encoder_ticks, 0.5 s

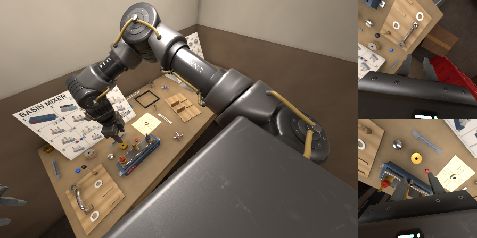R joints 106 -2 -123 90 -57 16 -55, 515 -22 132, 0 0 -100, 85 -53 0, 54. L joints 124 45 -121 134 -70 13 -150, 401 300 232, 1 0 -100, -57 82 0, 31. Torso joints 754. Base. Camera 107 -48 643, 47 -40 -79, -65 -76 0
3255,2023,654,3074,1401,2231,1418,54,3463,2563,671,3577,1252,2193,341,31,754,0,0,2048

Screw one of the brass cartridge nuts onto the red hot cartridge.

3184,1966,612,2956,1432,2227,1083,54,3465,2562,672,3577,1252,2196,343,31,753,0,0,2048
